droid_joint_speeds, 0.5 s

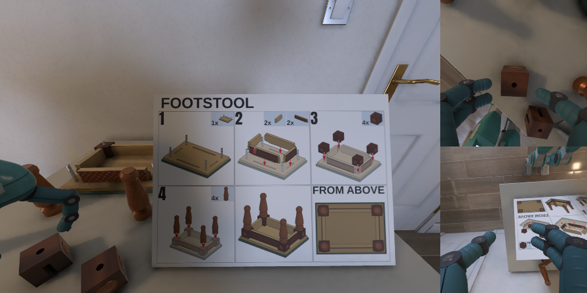R joints 88 90 -54 119 112 -101 -36, 354 -303 1112, 0 0 -100, 0 100 0, 51, tips 0 -35 145, 12 33 146, -12 33 146. L joints 57 80 -71 126 -107 71 21, 329 292 824, 0 0 -100, 75 -66 0, 58, tips 0 38 136, 12 -37 137, -12 -37 137. Torso joints 483. Base. Head 0 28. Camera 199 0 1066, 88 0 -47, 0 -100 0

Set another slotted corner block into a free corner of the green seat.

[0.00, 0.00, 0.00, 0.00, 0.00, 0.00, 0.00, 0.59, 0.000, 0.000, 0.000, 0.000, 0.000, 0.000, 0.000, 0.000, 0.000, -0.07, -0.07, -0.04, -0.07, -0.09, -0.05, -0.02, 0.54, 0.000, 0.000, 0.000, 0.000, 0.000, 0.000, 0.000, 0.000, 0.000, 0.000, 0.000, 0.000, 0.000, 0.00, 0.00]
